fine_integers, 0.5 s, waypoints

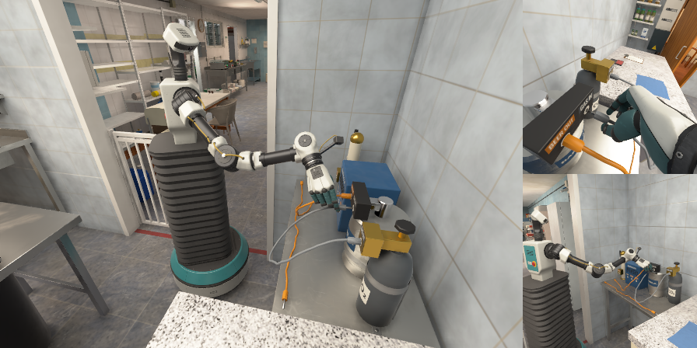R 460 -751 264, 39 -30 -87, -38 -91 14, 9, tips 14 30 125, 15 64 126, 6 44 73, -10 40 65, -21 40 59. Base. Camera 99 -1275 711, 19 85 -49, 97 -23 -1
46046,-75067,26438,27881,-5064,6645,897,1380,3009,12477,1519,6435,12560,597,4378,7335,-956,4031,6498,-2138,3965,5895,0,0,0

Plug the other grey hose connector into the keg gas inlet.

47015,-75468,26453,27351,-5029,7731,1451,1564,2621,12480,1475,6779,12574,595,4374,7461,-957,4034,6529,-2138,3865,5995,-19,10,-10
